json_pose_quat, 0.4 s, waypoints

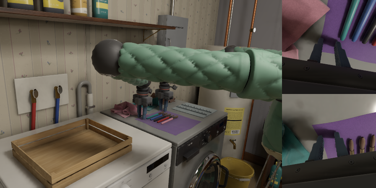R 771 -101 19, 0 0 -100, -100 3 0, 26. L 778 94 18, 0 0 -100, -100 3 0, 27. Base. Camera 35 944 449, 64 -72 -26, -74 -67 4
{"right": {"position": [0.771, -0.101, 0.019], "rotation": [0.002, -0.698, 0.716, -0.001], "gripper": 0.026}, "left": {"position": [0.778, 0.094, 0.018], "rotation": [0.000, 0.697, -0.717, -0.003], "gripper": 0.027}, "base": [0.000, 0.000, 0.000]}

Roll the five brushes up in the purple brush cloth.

{"right": {"position": [0.771, -0.100, 0.018], "rotation": [0.000, -0.702, 0.712, 0.000]}, "left": {"position": [0.777, 0.095, 0.019]}}
